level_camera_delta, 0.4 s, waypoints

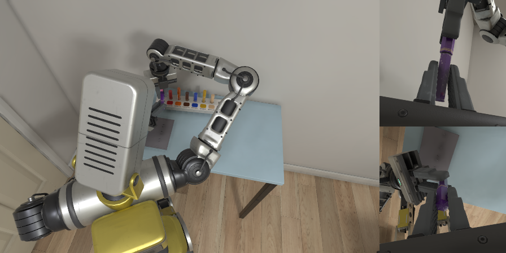R -88 713 618, -1 100 -1, 94 1 34, 15. L -90 772 616, 71 -66 25, 33 -1 -94, 15. Base. Camera 999, 3 84 55, 100 -3 0

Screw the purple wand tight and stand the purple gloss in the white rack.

R500500500499602499496 L500500500499500499485 B500500500
